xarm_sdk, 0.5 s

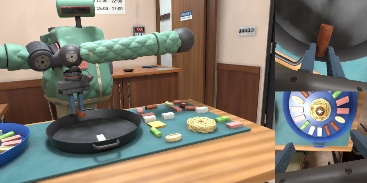R 535 -569 291, 0 0 -100, 0 -100 0, 110. L 531 -230 72, 0 0 -100, 14 -99 0, 21. Base. Camera 1332 -498 313, -80 56 -22, 58 81 -5
right.set_servo_cartesian([534.8, -569.0, 290.6, -180.0, 0.1, 0.0])
right.set_gripper_position(850)
left.set_servo_cartesian([530.9, -230.0, 71.5, -179.8, 0.0, 7.8])
left.set_gripper_position(164)
base.move(0.0, 0.0, 0.0)

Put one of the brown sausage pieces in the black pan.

right.set_servo_cartesian([534.5, -569.3, 290.7, -180.0, 0.1, 0.0])
left.set_servo_cartesian([530.8, -229.6, 48.5, -179.8, -0.1, 7.8])
left.set_gripper_position(146)
base.move(0.0, -0.2, 0.0)
